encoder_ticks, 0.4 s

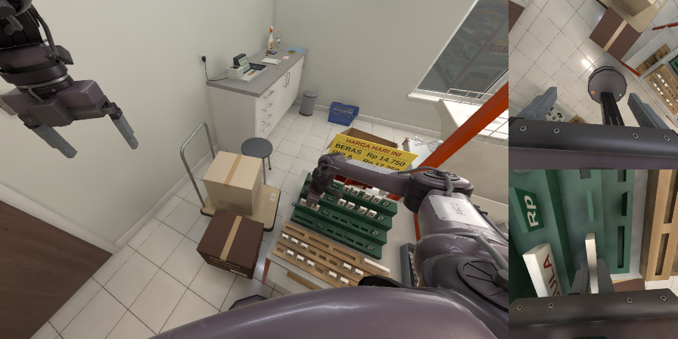R joints 57 53 -85 68 -62 -10 53, 487 -386 99, 1 0 -100, -76 65 0, 11. L joints 156 28 -139 95 -81 54 136, 475 227 596, 0 0 -100, 0 -100 0, 110. Torso joints 900. Base. Head -14 48. Camera 134 -20 829, 65 -16 -75, -24 -97 0
2700,2654,1081,2827,1341,1938,2647,11,3823,2363,463,3125,1131,2657,3592,110,900,0,0,2048,1892,2593

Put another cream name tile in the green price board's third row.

2700,2644,1079,2815,1340,1935,2646,0,3823,2363,463,3125,1131,2657,3592,110,900,0,0,2048,1893,2593
